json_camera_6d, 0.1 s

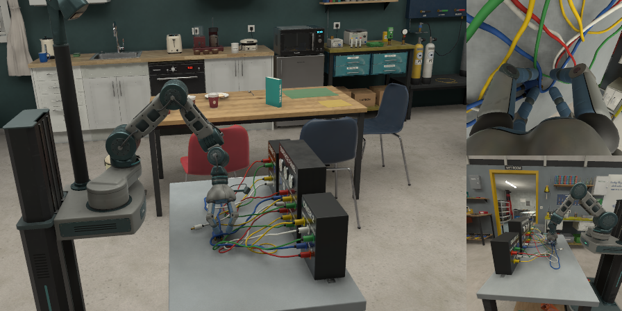R -37 262 1663, 7 97 -22, -67 -12 -73, 37, tips 0 -28 158, 27 0 157, 0 28 158, -27 0 157. Base. Camera 862, -3 -94 -35
{"arm": {"position": [-0.037, 0.262, 1.663], "rotation": [0.738, -0.194, -0.647, -0.672, -0.116, -0.732], "gripper": 0.037, "thumb": [0.000, -0.028, 0.158], "index": [0.027, 0.000, 0.157], "middle": [0.000, 0.028, 0.158], "ring": [-0.027, 0.000, 0.157]}, "base": [0.000, 0.000, 0.000]}

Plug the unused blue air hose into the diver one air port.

{"arm": {"position": [-0.039, 0.268, 1.669], "rotation": [0.735, -0.231, -0.638, -0.675, -0.154, -0.722], "gripper": 0.037, "thumb": [0.000, -0.028, 0.158], "index": [0.028, 0.000, 0.157], "middle": [0.000, 0.028, 0.158], "ring": [-0.028, 0.000, 0.157]}, "base": [0.000, 0.000, 0.000]}
